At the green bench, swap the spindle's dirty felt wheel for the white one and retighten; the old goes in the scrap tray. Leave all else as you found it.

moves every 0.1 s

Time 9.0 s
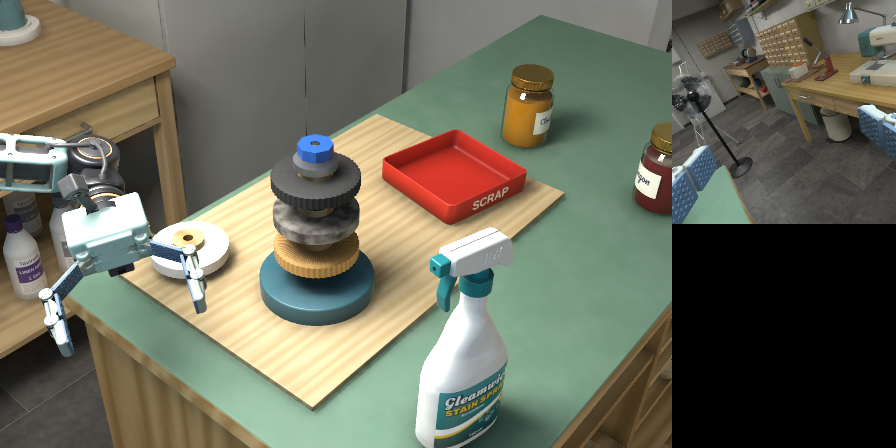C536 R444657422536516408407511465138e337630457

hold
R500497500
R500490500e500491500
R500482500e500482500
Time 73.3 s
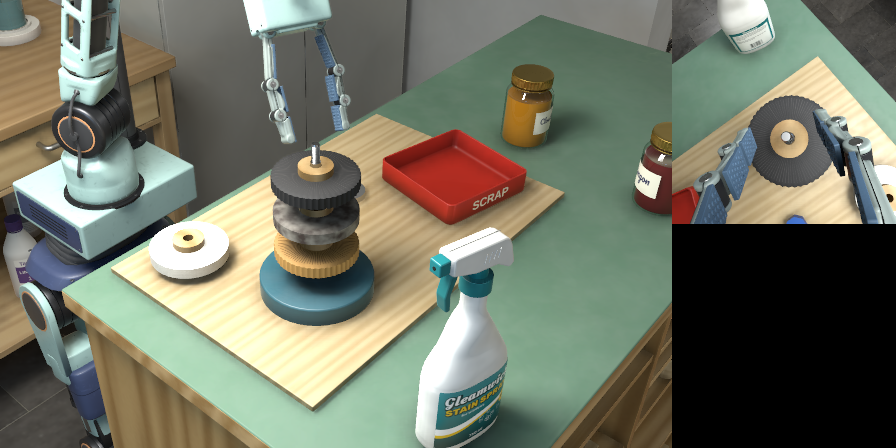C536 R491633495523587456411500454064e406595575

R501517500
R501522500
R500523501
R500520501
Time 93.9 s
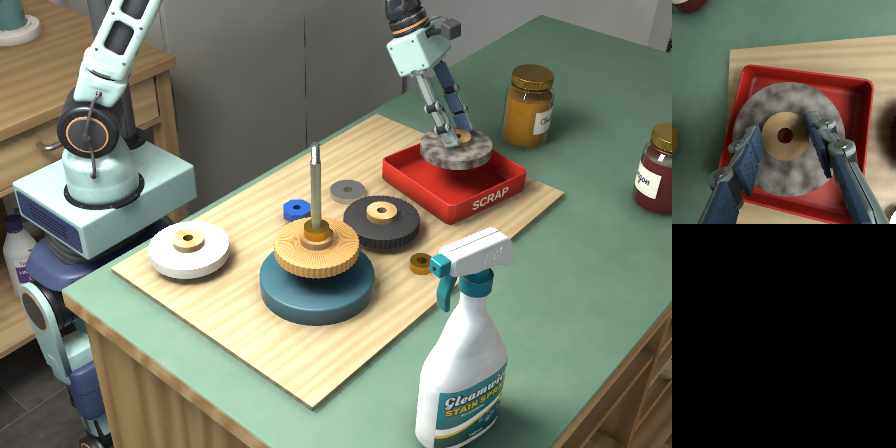C536 R549675565544587476452500412047e431603586

hold
R500504498
R500509496
R501516497
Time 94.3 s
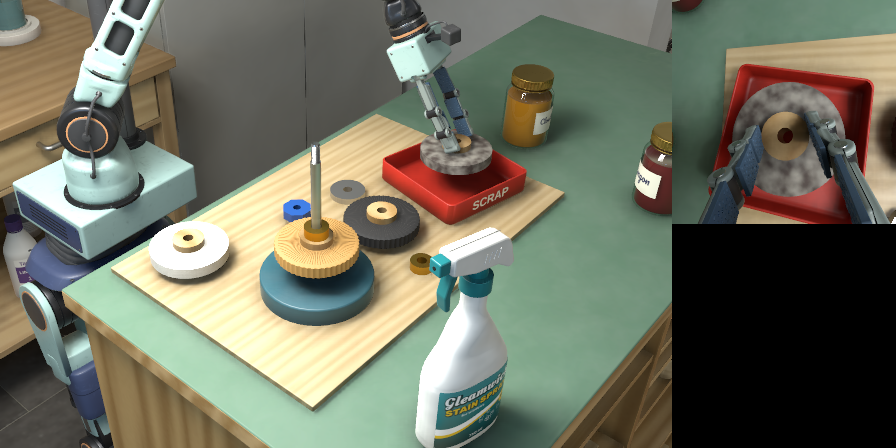C536 R549678564544587476452500412047e431603586

R500520499
R500519500
R500515500
R500511500
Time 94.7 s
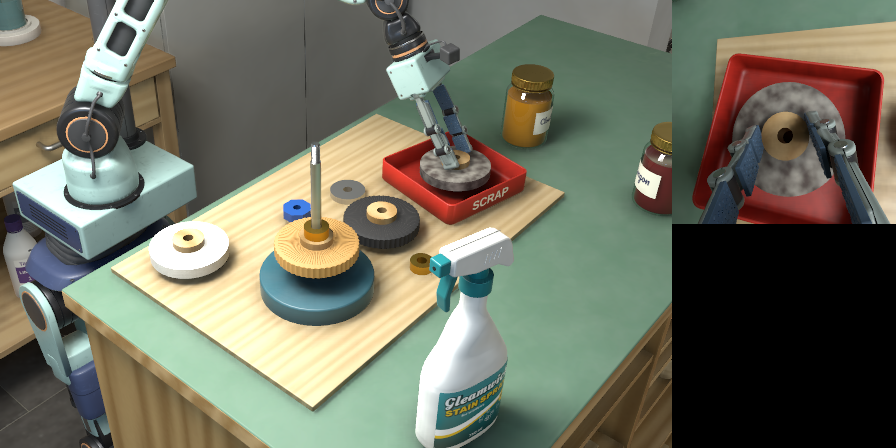C536 R549686564544587476452500412047e433604586

R499509500500500500518
hold
R500501500
hold
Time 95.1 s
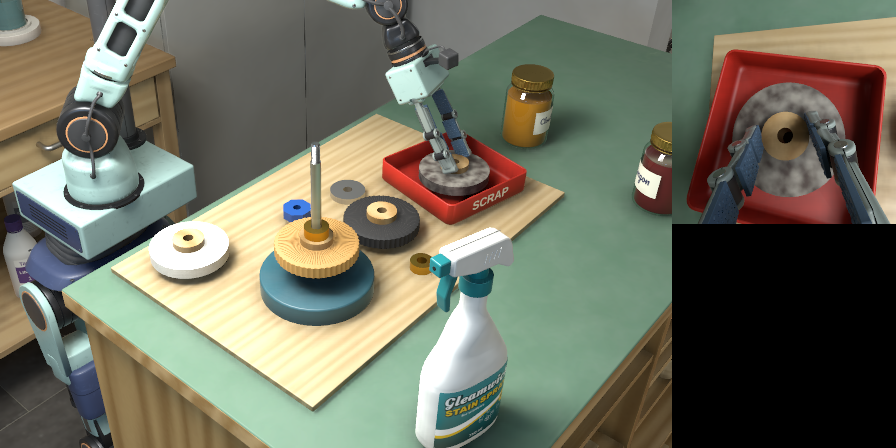C536 R549687564544586476452500412047e433604586

hold
hold
hold
hold
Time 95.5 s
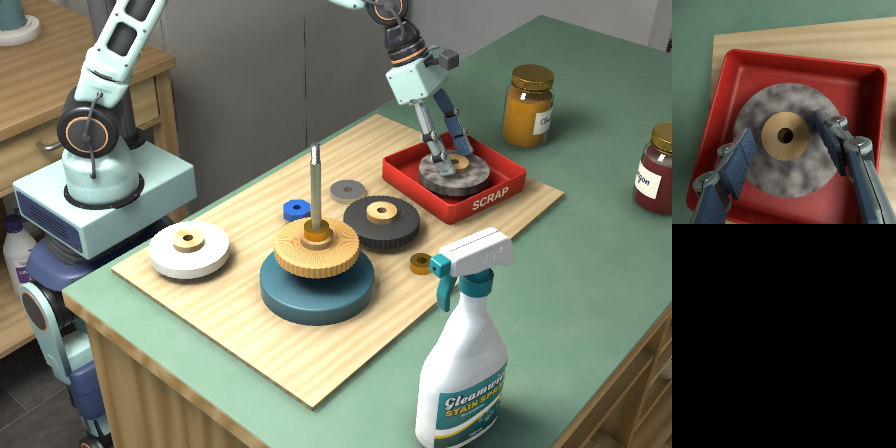C536 R549687564544587476452500412065e433604586

hold
hold
R500492500
R498484499
R488479494500503500500
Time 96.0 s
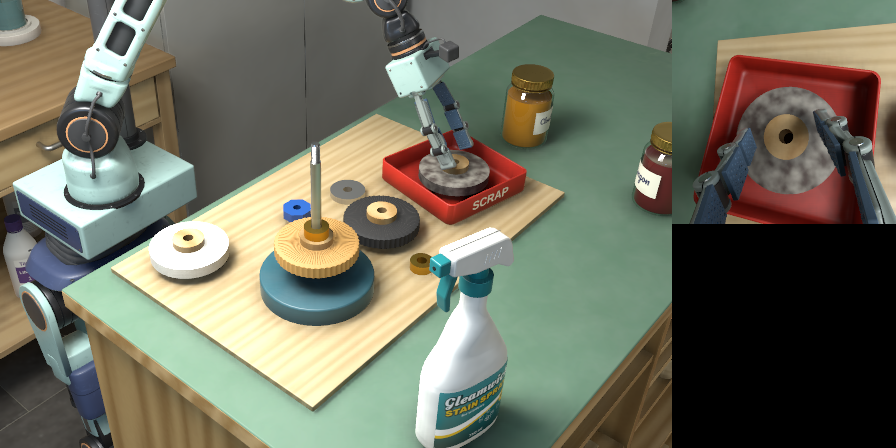C536 R548683564544586476452500412065e432604586

R476477488500506500500
R464479482500507500500
R457483479500508500500
R454488477500510501500
